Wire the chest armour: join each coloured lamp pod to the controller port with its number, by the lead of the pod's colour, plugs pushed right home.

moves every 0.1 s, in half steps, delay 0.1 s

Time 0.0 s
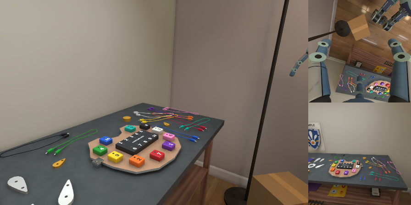C516 R679522456500600500436500423142t500418647i571541647m429541647e700439374

hold
B501501500
B503503500
B505506501
B508509502
B511512502
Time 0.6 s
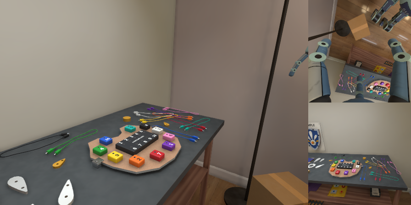C516 R677522456500600500436500423142t500418647i571541647m429541647e697439374

B514515502
B516518503
B518521503
B520524504
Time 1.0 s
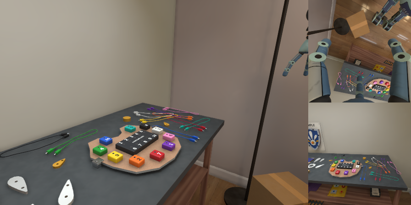C516 R668522454500600500436500423142t500418647i571541647m429541647e690439372

B522526504
B524528504
B526530504
B529532505
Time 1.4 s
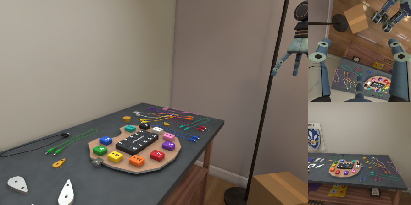C516 R653522451500600500437500422142t500418647i571541647m429541647e675439370

B530533506
B531535506
B532537506
B533538505
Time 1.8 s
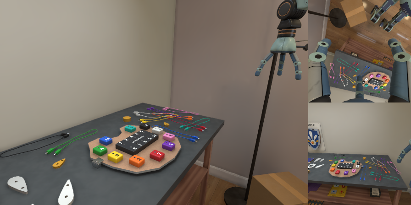C516 R629522447500600500439500421142t500418647i571541647m429541647e651439365

B534539506
B534539506
B535540506
B534539506
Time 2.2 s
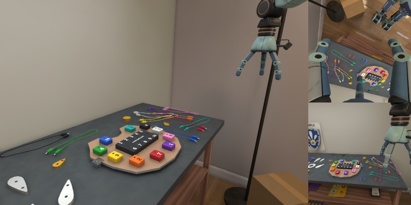C516 R609522442500600500440500420142t500418647i571541647m429541647e634439362

B535540506
B535540506
B534539506
B533538506
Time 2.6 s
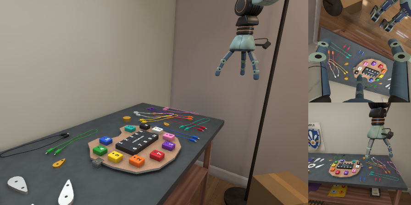C516 R581522436501600500442500419142t500418647i571541647m429541647e606439355

B532537506
B531536506
B530534505
B529533505
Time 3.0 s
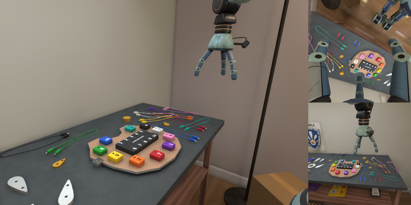C516 R562522431501600500443500418142t500418647i571541647m429541647e590439351

B528531505
B526529505
B523526504
B520524504
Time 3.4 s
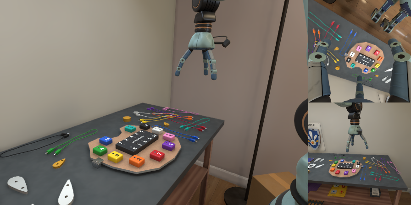C516 R543522426501600500444500417142t500418647i571541647m429541647e572439347

B518522503
B517519503
B515516502
B512513502
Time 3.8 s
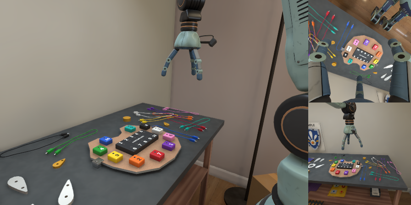C516 R528522422501600500445500416142t500418647i571541647m429541647e558439342

B509510502
B506507501
B504505501
hold
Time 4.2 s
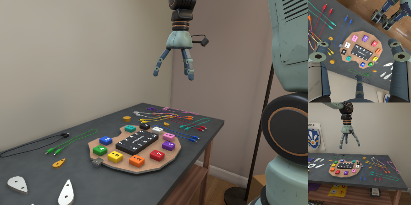C516 R523522420501600500445500416142t500418647i571541647m429541647e554439341

hold
hold
R480510499496508503500t500508500i493496500m507496500
R457520496492518503500t500512500i490494500m510494500
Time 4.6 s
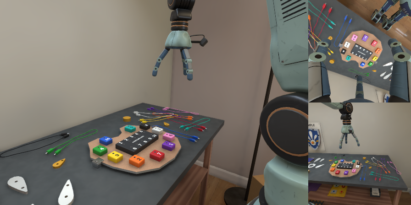C516 R522522420500600500445500416142t500419647i570541647m430541647e553440342

R443526494490526503500t500511500i490495500m509495500
R439528494490530503500t500508499i491495499m509495499
R441526494490534503500t500506500i491495500m509495500
R445526495488534504500t500505500i491494500m509495500
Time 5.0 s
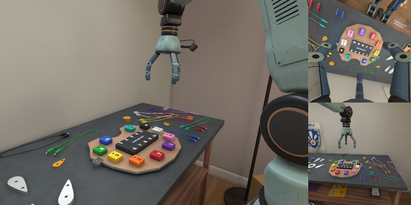C516 R510528419498600493430494429116t500433647i557533647m443533647e548442349

R451526495488534504500t500506500i490494500m510494500
R455524496490534501500t500507500i490494500m510494500
R457522496490534501500t500508500i490494500m510494500
R457522496490534499500t500508500i490494500m510494500
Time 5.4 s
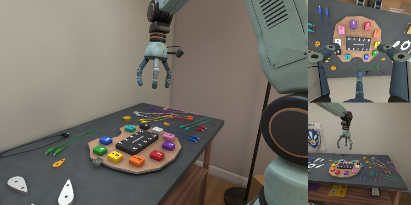C516 R499533417494599487414488451093t500441647i545526647m455526647e544445354

R459522495490534499500t500508500i490494500m510494500
R461522495490534499500t500508500i489494500m511494500
R463522497490534499500t500508500i489494500m511494500
R463520497490534497500t500512500i489494500m511494500
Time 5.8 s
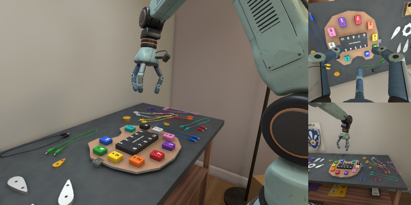C516 R491537416491598482405486472071t500450647i535520647m465520647e541448358

R463520497488532498500t500512500i489494500m511494500
R465520497488532498500t500512500i490494500m510494500
R465520497490534497500t500512500i495497500m505497500
R467520496489532495500t500513500i496498500m504497500
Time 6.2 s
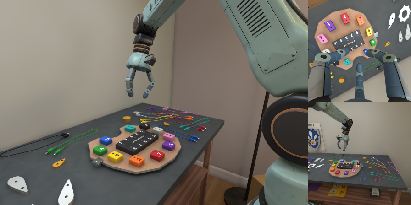C516 R482542415488596475401488501038t500466647i520512647m479512647e535452363

R471516498491528495500i498499499m502499499
R478512499494522497500t500507497i488493495m513493495
R486508498496514499500t500504500i499499500m501500500
R492506499496508501500t500507498i492495497m508496497
